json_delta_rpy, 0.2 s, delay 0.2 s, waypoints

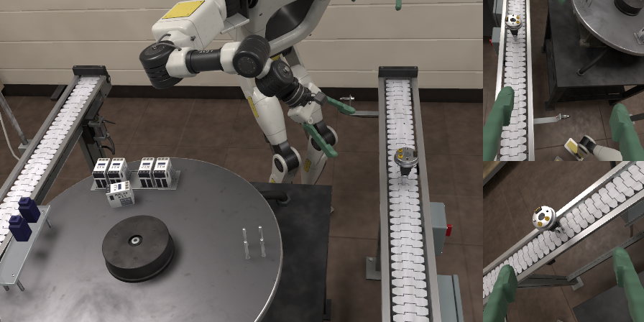R 646 -320 208, 42 52 -75, 41 -84 -35, 124. L 395 55 356, 28 -62 -73, -85 -51 11, 124. Camera 1494 -1120 1203, -64 36 -68, 58 81 -11

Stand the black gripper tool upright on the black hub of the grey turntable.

{"right": {"position": {"x": 41.7, "y": 93.0, "z": -30.0}, "rotation": {"roll": -12.6, "pitch": -0.7, "yaw": 0.7}}, "left": {"position": {"x": 0.1, "y": 0.2, "z": 0.2}, "rotation": {"roll": -0.1, "pitch": 0.0, "yaw": 0.0}}}
